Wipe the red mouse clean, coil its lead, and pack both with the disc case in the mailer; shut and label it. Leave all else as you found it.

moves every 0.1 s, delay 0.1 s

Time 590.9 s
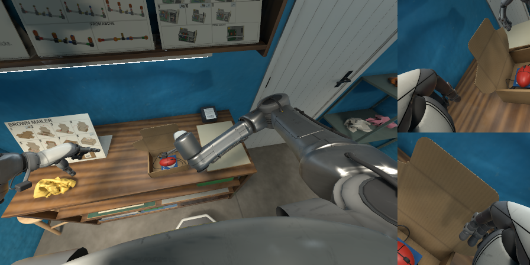C552 R478647340496600507469493595069t512508634i525593636m507594636r489594632e569584338 L378633314507599512450514415073t509510633i516388634m506453580r489457571e345537218 E490552

R550475510508488504500e566470489
R550476511508488504500e567470482
R550475511508489504500e567469475
R550475511508489504500e567468467
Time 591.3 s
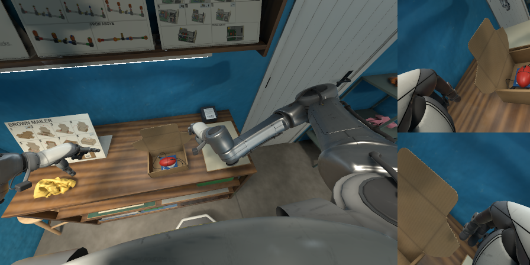C552 R498636346488598518455479587069t512508634i525593636m507594636r489594632e596572333 L377633314507599512450514415073t509510633i516388634m506453580r489457571e344537218 E490552

R550475512508488504500e564466460
R548477511507489504500e557466457
R533485506505493503500
R514494502
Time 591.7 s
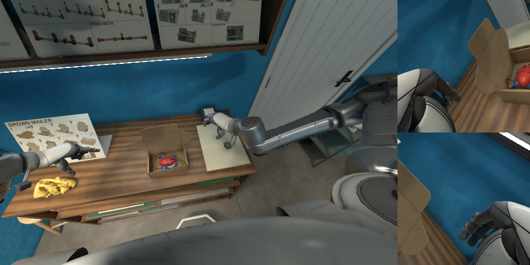C552 R517626351480594527444467576069t512508634i525593636m507594636r489594632e622558317 L377633314507599512450514415073t509510633i516388634m506453580r489457571e344537219 E490552

R502499500500499500500
hold
hold
hold
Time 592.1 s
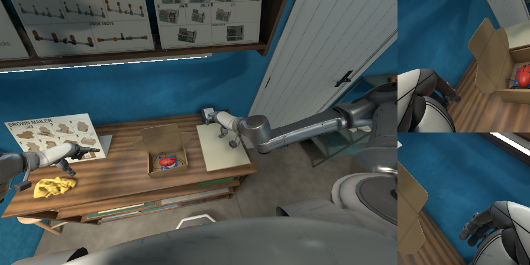C552 R518625351479594527442466574069t512508634i525593636m507594636r489594632e626556314 L377633314507599512450514415073t509510633i516388634m506453580r489457571e344537218 E490552

hold
hold
R502500498
hold
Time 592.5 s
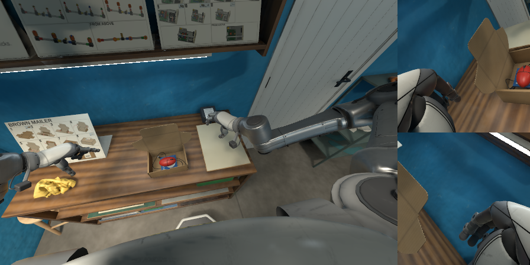C552 R518625351479594527442466574069t512508634i525593636m507594636r489594632e626556314 L377633314507599512450514415073t509510633i516388634m506453580r489457571e344537219 E490552

hold
hold
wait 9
B497502501
B487507503
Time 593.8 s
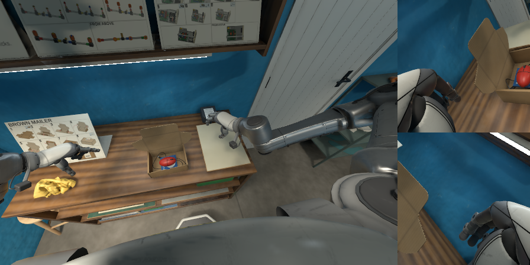C552 R519625351479594527442466574069t512508634i525593636m507594636r489594632e626556313 L377633314507599512450514415073t509510633i516388634m506453580r489457571e344537219 E490552

B474514506
B462520509
B453525511
B449527512
